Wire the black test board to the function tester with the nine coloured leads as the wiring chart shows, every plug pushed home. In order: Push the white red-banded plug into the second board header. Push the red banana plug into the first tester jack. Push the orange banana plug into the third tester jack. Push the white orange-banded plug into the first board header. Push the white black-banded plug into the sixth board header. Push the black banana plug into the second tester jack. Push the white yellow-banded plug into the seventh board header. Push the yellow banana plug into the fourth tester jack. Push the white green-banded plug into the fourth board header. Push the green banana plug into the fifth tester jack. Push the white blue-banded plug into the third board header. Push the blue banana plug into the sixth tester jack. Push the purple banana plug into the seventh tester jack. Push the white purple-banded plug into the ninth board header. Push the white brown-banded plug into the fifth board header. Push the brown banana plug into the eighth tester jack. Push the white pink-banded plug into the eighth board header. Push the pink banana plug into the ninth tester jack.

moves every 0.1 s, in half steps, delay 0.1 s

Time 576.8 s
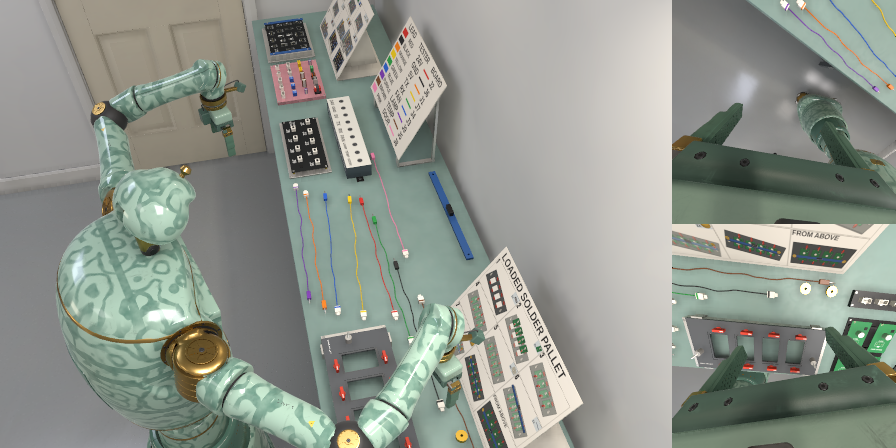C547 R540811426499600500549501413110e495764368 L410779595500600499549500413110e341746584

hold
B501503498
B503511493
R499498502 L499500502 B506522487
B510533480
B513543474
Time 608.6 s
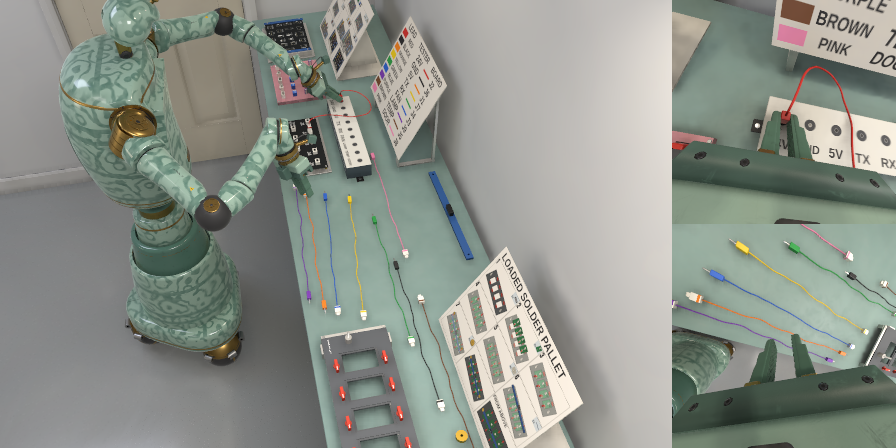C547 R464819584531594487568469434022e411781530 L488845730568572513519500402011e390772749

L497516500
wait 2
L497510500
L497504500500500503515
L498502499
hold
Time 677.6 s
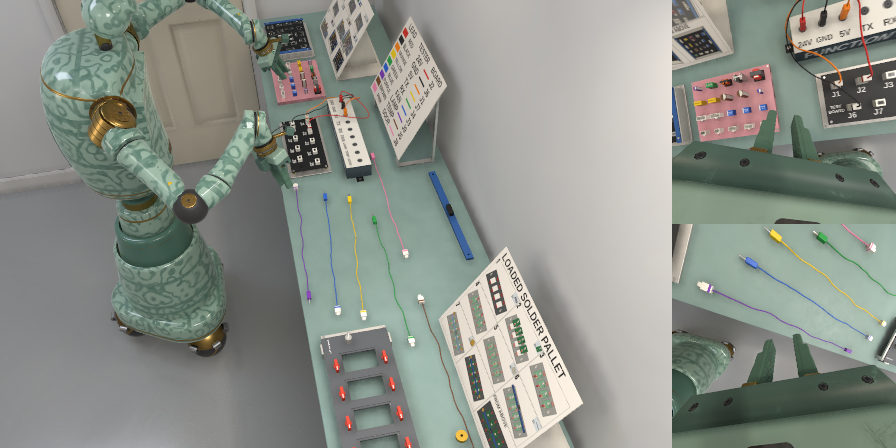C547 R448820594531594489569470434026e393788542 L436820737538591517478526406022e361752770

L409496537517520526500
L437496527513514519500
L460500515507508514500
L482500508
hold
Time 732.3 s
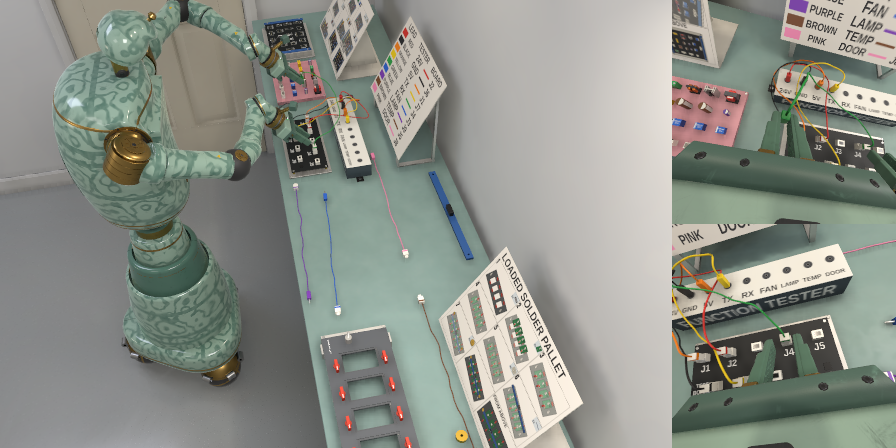C547 R459838671567573513519500402026e415797592 L455820725567573513518500402011e355759751

R493418444492494506500e526494459
R501446411486490509500e531502431
R508474390482488511500e530510414
R511490384481486513500e524512409 L503498497
R512498383481486513500e519508405 L511500491
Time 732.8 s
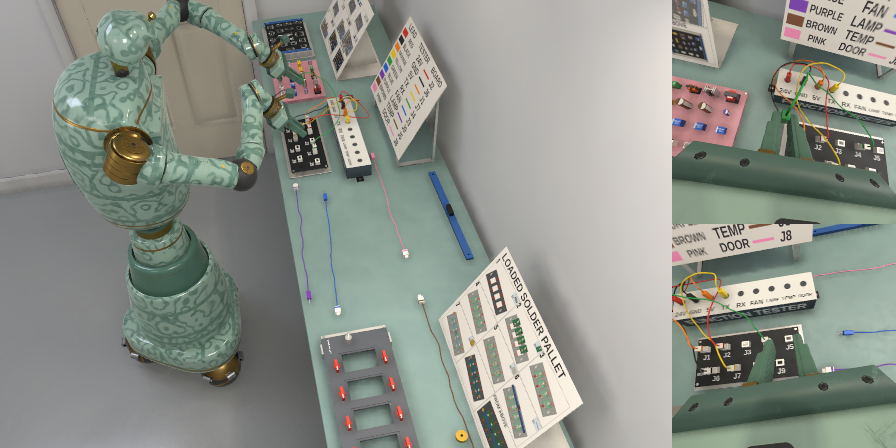C547 R458821655562578512526494404026e421797578 L455820725567573512518500402011e355759751

R511500382481486513500e515502404 L523500480
R512500380481488513500 L540502463
R512500380481488513500 L559502448
R512498380483486514500 L572504436
R512498380481486515500 L576504431498498499500e590498451
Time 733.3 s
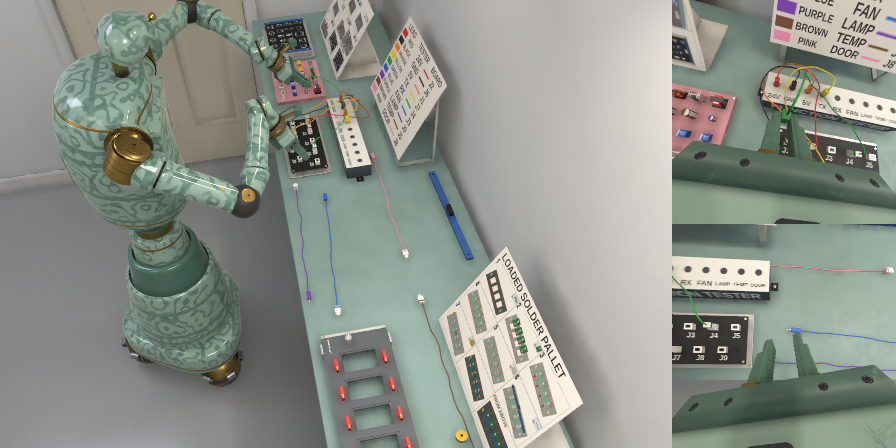C547 R461821625552585506539483410026e424797553 L463821718567573513518500402011e366759747

R511498382480486514500 L578502430
R509498380481486513500 L579502428
R510498379483486514500 L579504428
R510498379483486514500e476482418 L576508431
R509498380481486513500e472484425 L567528442
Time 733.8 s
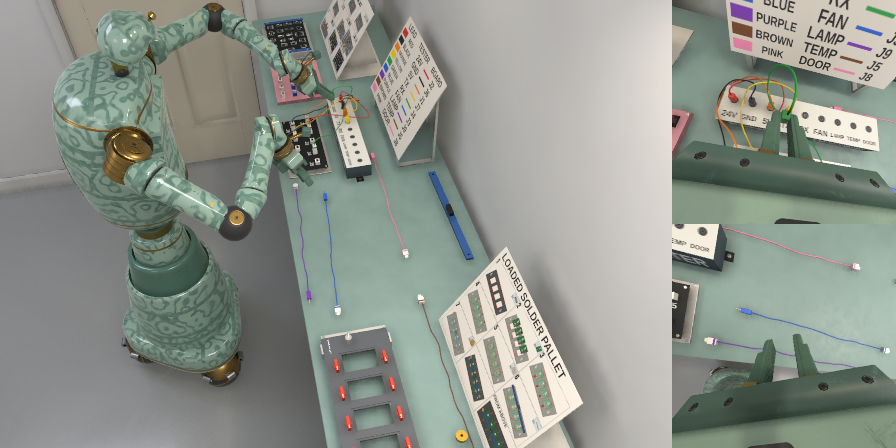C547 R464820594542591499554474420026e421792529 L483822700567573513519500402011e388760732

R509498383481486513500e468482430 L552550453
R510496392484488512500e469478438 L532558470
R506496405485490511500e473482449 L515552486
R504498432488492508500 L505542497
R503498457493496505500 L500532500
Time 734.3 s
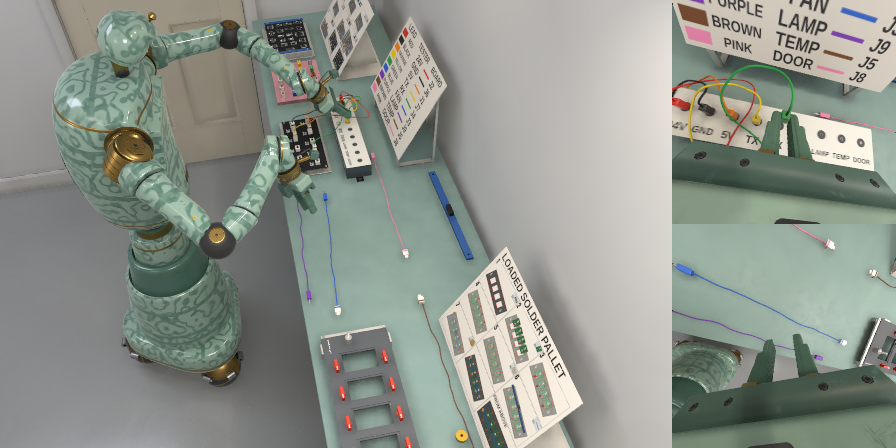C547 R467820566533594490566470431026e414788511 L495834689567573513519499402011e400768718

R502498480497498503500 L499518502
hold
L497500500
hold
hold
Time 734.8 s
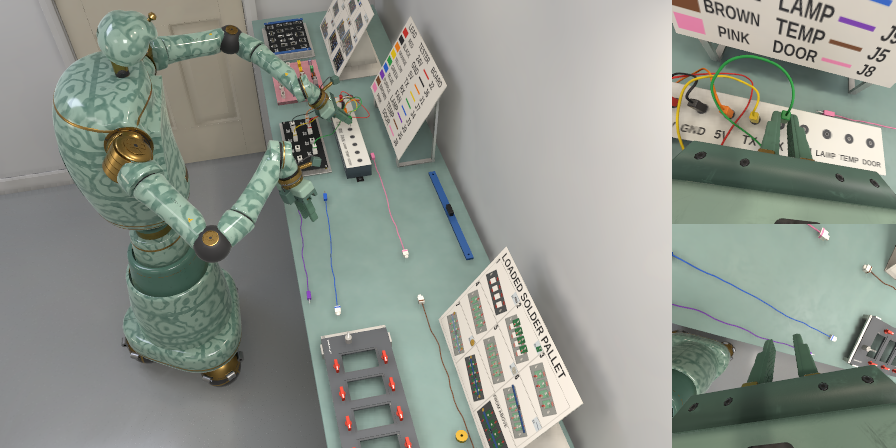C547 R468820560530595488568470434026e412787508 L496838689567573513519499402011e400771717

hold
hold
R499500502
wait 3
L498500499
L497506500
L497510500
L497510500
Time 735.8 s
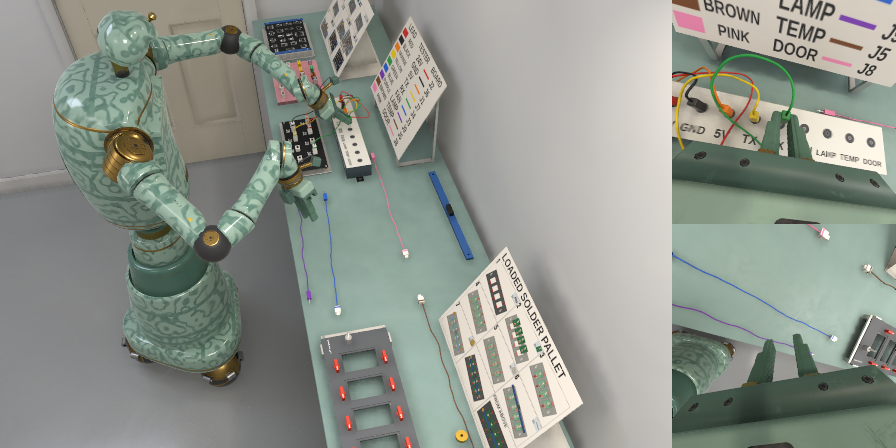C547 R468820560530594488568470433026e412787509 L495839689567573513519499402011e400771717

L498508499
L498508499e502498494
L500510500
L500510500
L499510502
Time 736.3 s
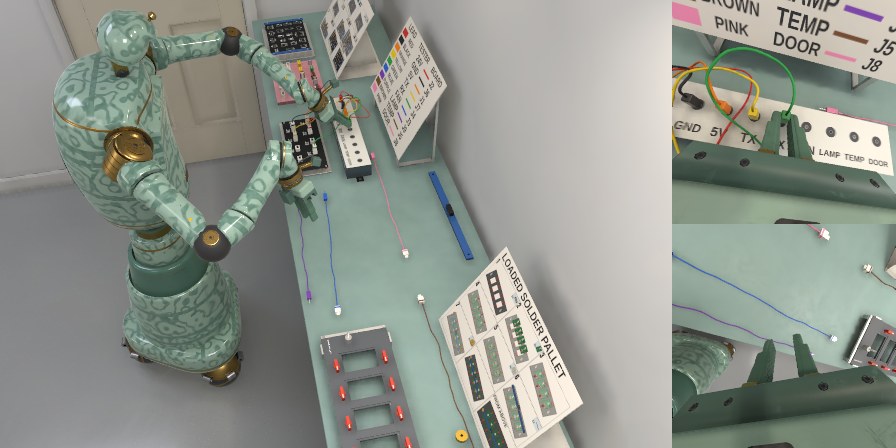C547 R468820560530594488568470433026e412786509 L495841689567573513519499402011e400772716

L500510500
L500514500
L500516500
L500516500
L500516500
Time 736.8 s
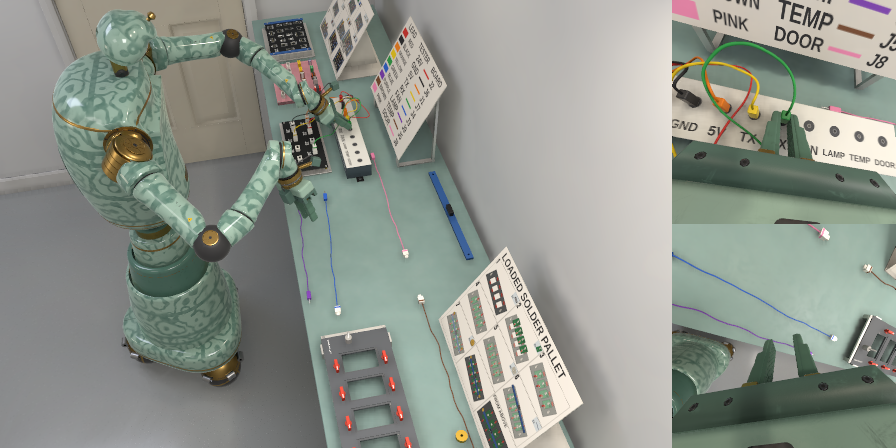C547 R468820560530594488568470433026e412787509 L495844689567573513519499402011e400773715

L500520500
R502500501 L500522500
L500524500
L500516500
hold
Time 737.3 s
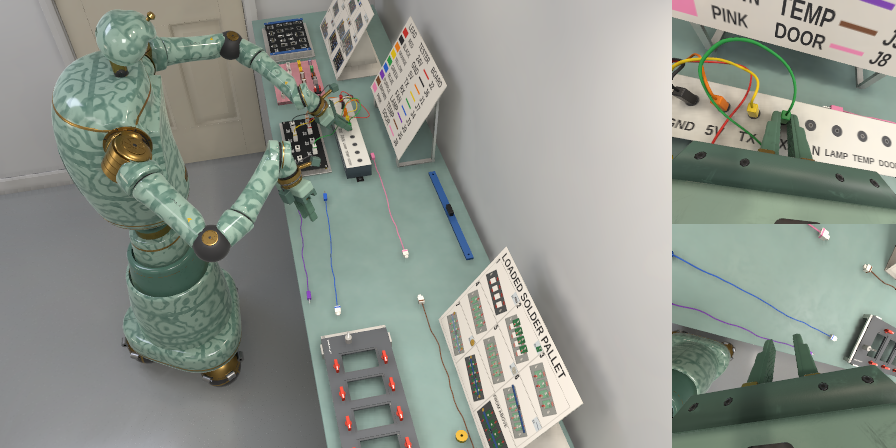C547 R467820560531594488568469433026e412787509 L495845689568572513519499402011e400775715

hold
L500508500
L500502500500502503511
hold
L500500500
hold
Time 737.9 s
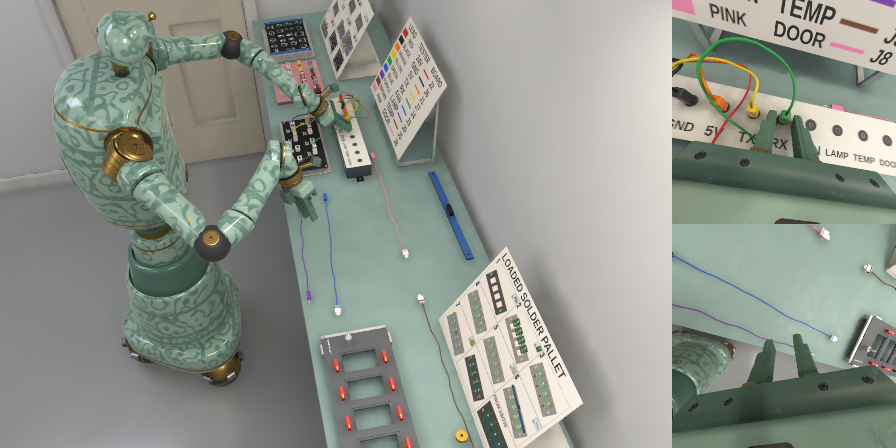C547 R468820560530595488568470433026e412787509 L495846689567573512519500402022e400774715

L497494500
L490484499
L481470497
L476450495
L474434493e488456529
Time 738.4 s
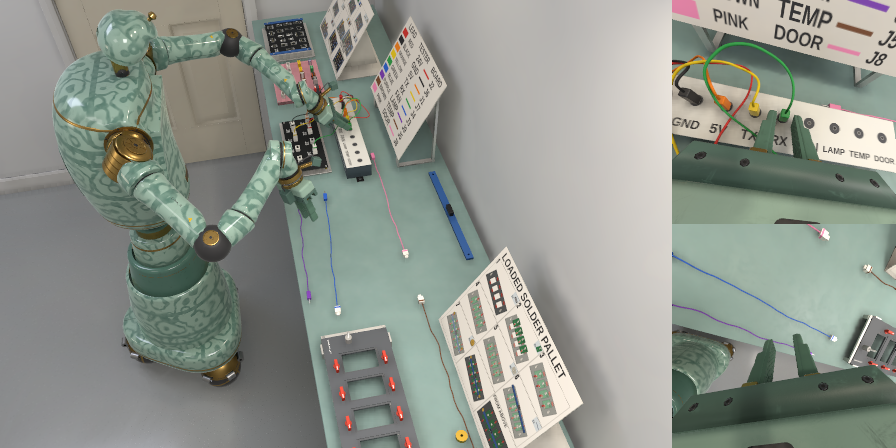C547 R468820560530595488568470433026e412787509 L494842689567573512518500402022e399772717

L473416498500500503500e486442531
L466412502503504505500
L446430516510512516500
L421458532517520526500
L406484540521526531500
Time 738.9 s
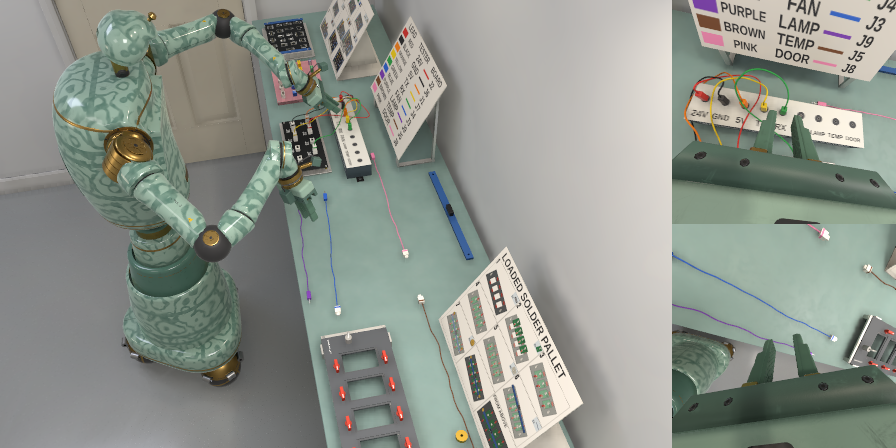C547 R468820560530595488568470433026e412787509 L484823689564576512514504401022e394759726

L401494543522528535500
L400498545524528537500
L400498545524530537500e455470533
L401498546524530537500e455472530
L408496544521526534500e460478524
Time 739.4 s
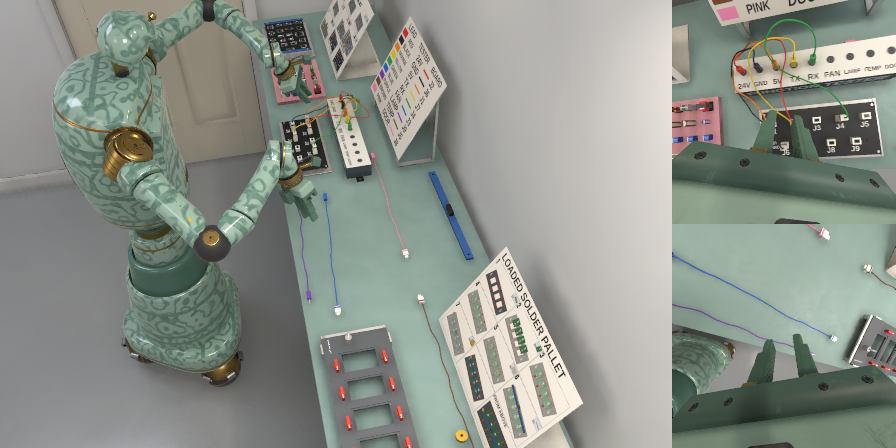C547 R468820560530595488568470433026e412787509 L459821701544589515485524404022e381751738

L422496538519522530500
L437498530516518524500
L456500520510512516500
L474500512505506510500
L488500508503502505500
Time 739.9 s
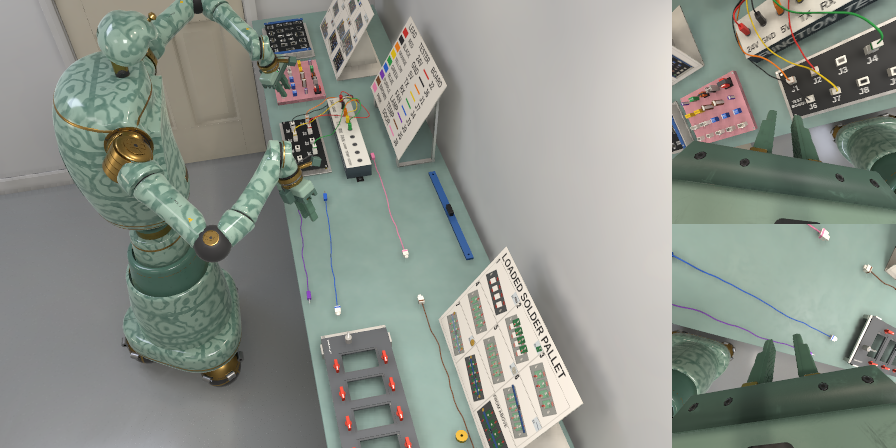C547 R468820560530594488568470433026e412787509 L441820709527594522462531413022e372747743

hold
hold
L498498499
hold
B500495499
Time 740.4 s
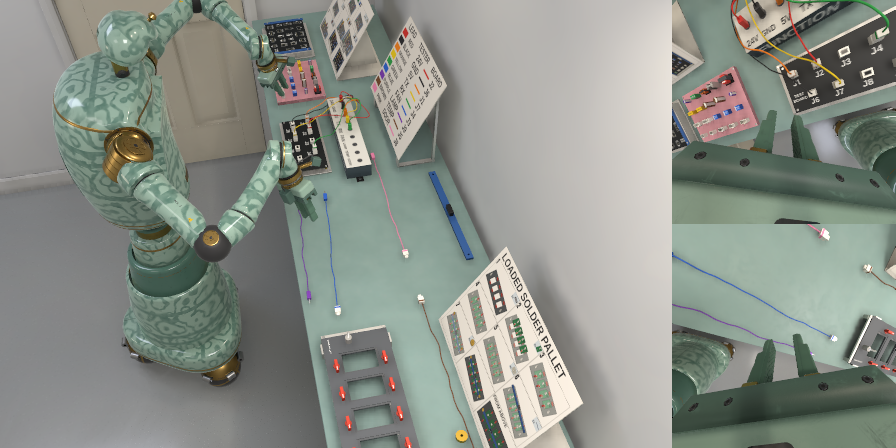C547 R468820560530594488568470433026e412787509 L440820710525594523460531414022e372747743

B501485497
B501474495
R501502493500500500500 L501498493 B501464493
B502455491
B502448490
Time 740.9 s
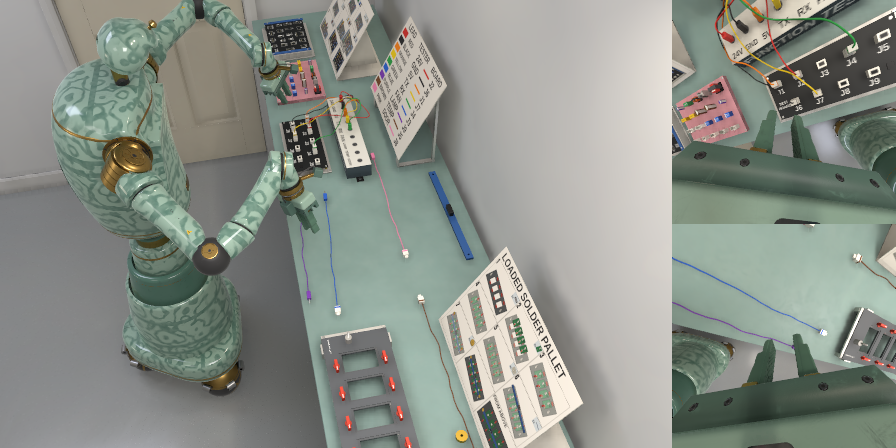C547 R469820546530594487567469432026e413787498 L444820697525594522459531414022e376747733

B502444489
B502442489
B503440489
B503442489
B502446489
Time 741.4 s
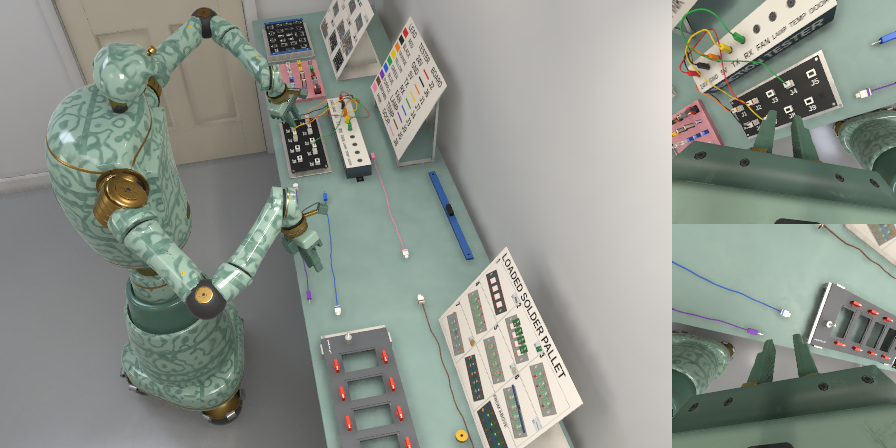C547 R473820512530594486564469430026e414787467 L453820663526594521455531416022e386747703

B502453491
B502460492
B501470494
B501480496
hold
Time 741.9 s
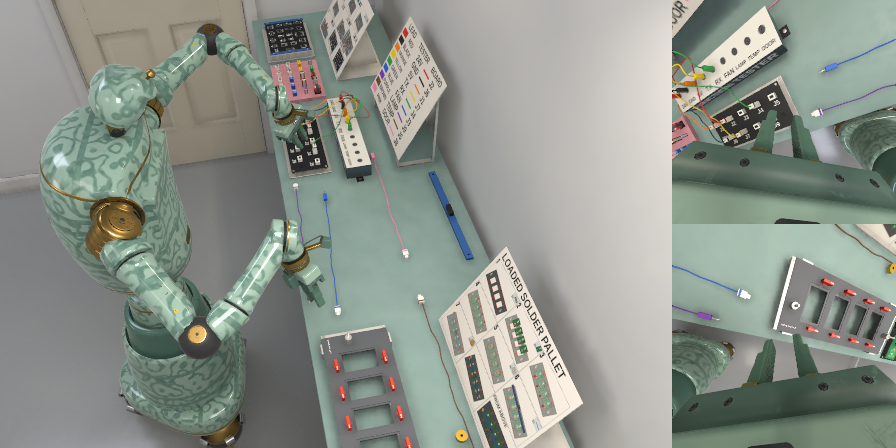C547 R475820487529594485562469428026e415787441 L459820638527594521453531418022e394747678

hold
hold
R500502506497498503500
R502510507493494505500
R505518518486488509500
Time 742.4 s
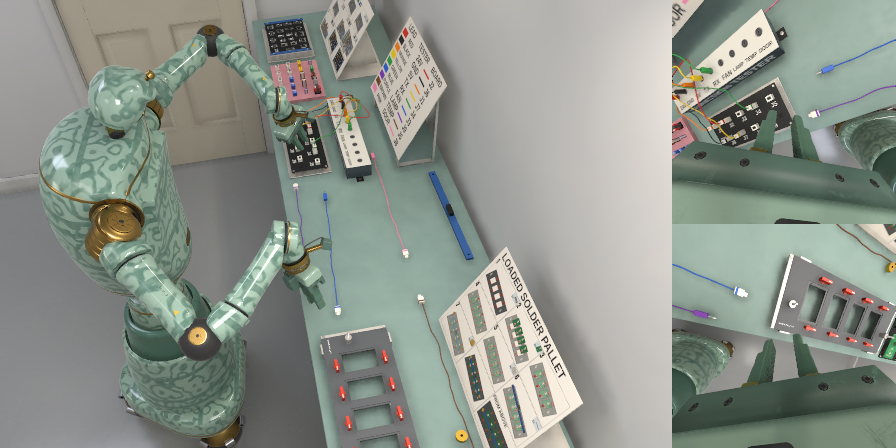C547 R475820487528595484563469429026e415787440 L459820638527594521453531418022e395747676

R508526528483484514500
R510534538477478520500
R510540543472474523500
R513542546468470525500e549494575
R513544549469470526500e551484579
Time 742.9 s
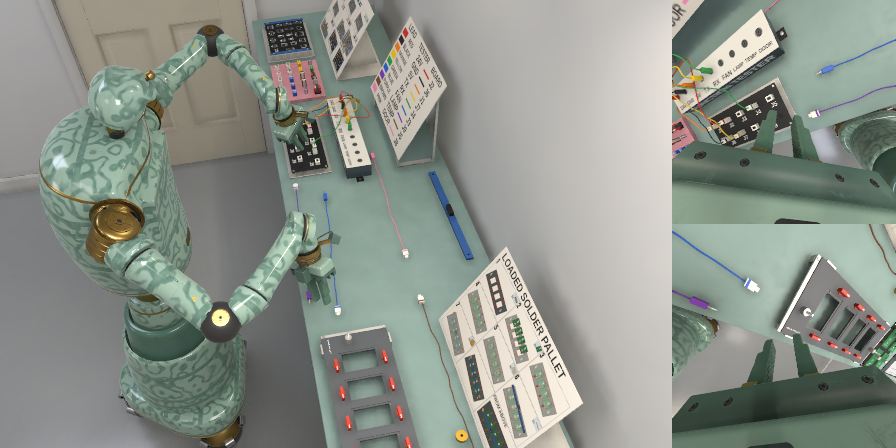C547 R477829495517594469580469449026e424788452 L459820638527594521453531418022e395747676

R513544549469470526500e547480583
R513542549469470526500e540484591
R514542547468470525500e531494601
R514544547468470525500e523504608
R516544543469470523500e509516609
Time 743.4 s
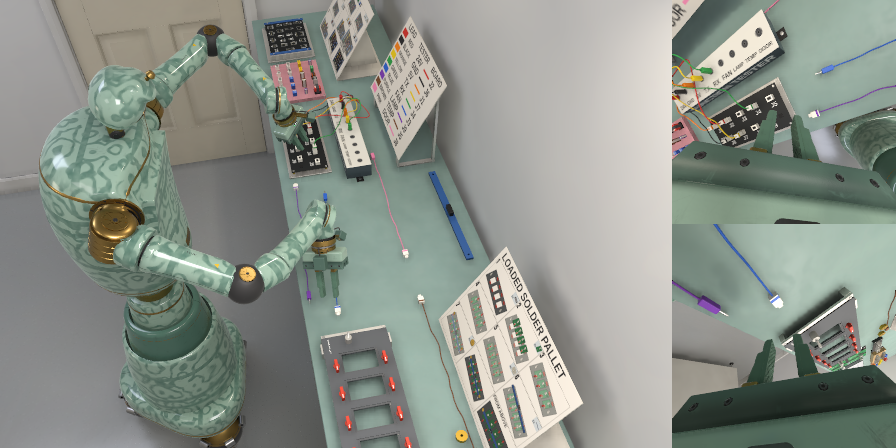C547 R481841508507584446596480481026e435785475 L459820638527594521453531418022e395747676

R514546539470470525500
R509542529473474522500
R503538521480478517500
R502528513487484512500
R502520507491490508500
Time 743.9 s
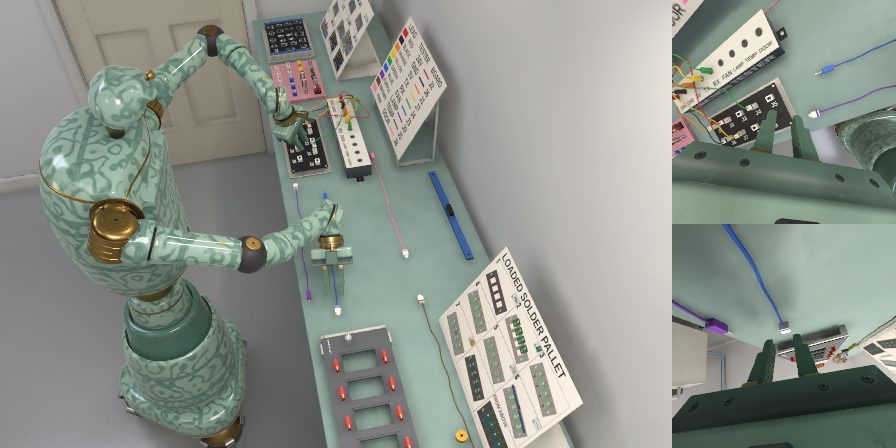C547 R484851516506570429600498506026e434790502 L459820638527594520453531417022e395747676

hold
hold
R500500500
hold
hold
hold
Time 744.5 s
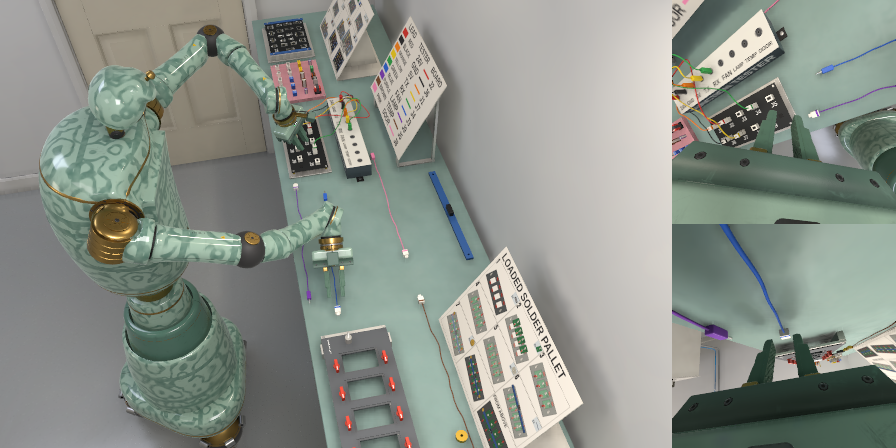C547 R484853516507568427600500509026e433791507 L459820638527594520453531418022e395747676

hold
hold
R500498497
hold
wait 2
R501504487500498500500
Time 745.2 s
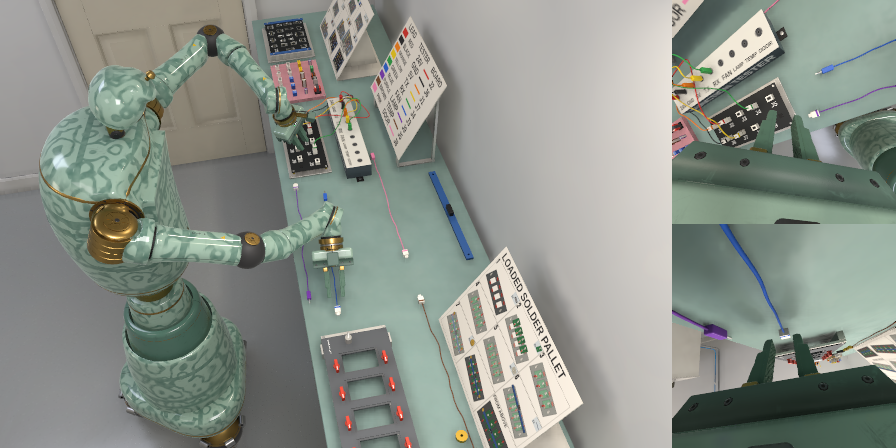C547 R484853516507568427600500509026e433791507 L459820638527594520453531417022e395747676

R502510473
R502514467
R502516473
R502516480
R502516486
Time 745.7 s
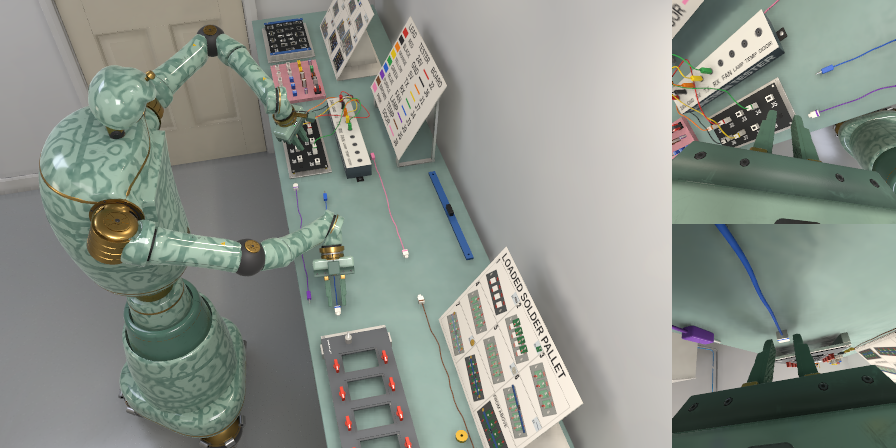C547 R485856510507568427599500510026e433793502 L459820638527594520453531417022e395747676

R499510492
hold
hold
hold
R500500500500498500474
hold
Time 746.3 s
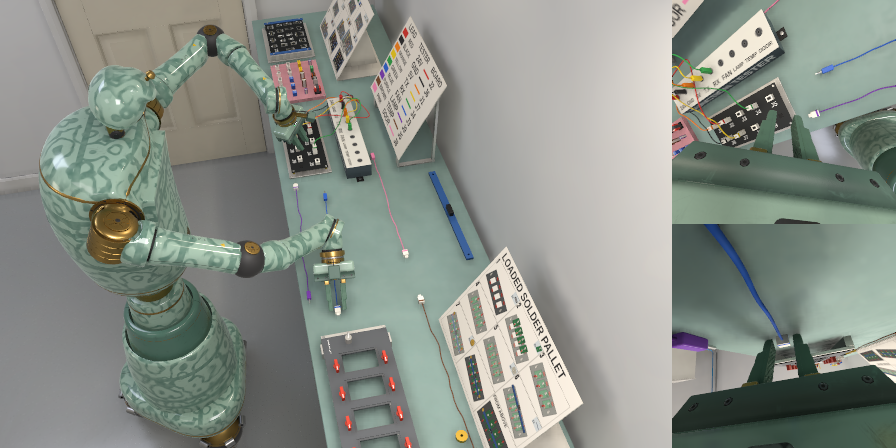C547 R485858509507568427599500510026e432794501 L459820638527594520453531417022e395747676

R500500500500500500500
hold
hold
hold
R496490502504504495500
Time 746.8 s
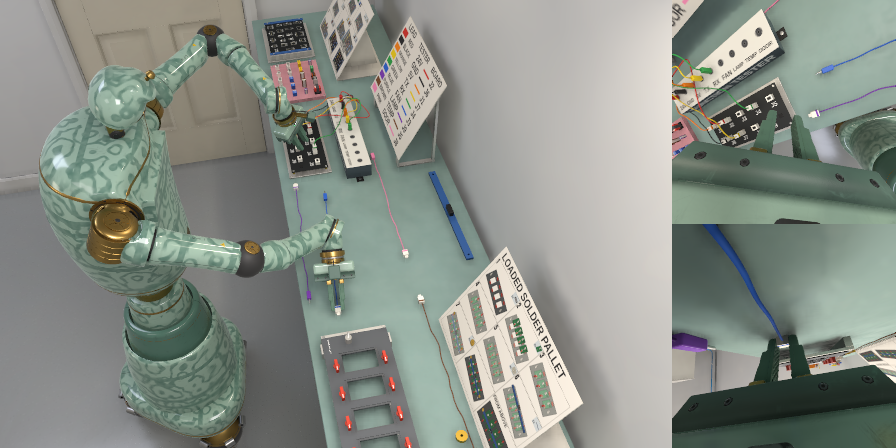C547 R485858509508568427599500510015e432794502 L459820638527594520453531417022e395747676

R492480503509508492500
R488466505517516486500
R485460508524522481500
R484464512530528475500 L501502496503502503500
R481474515534532474500 L504508490505506507500
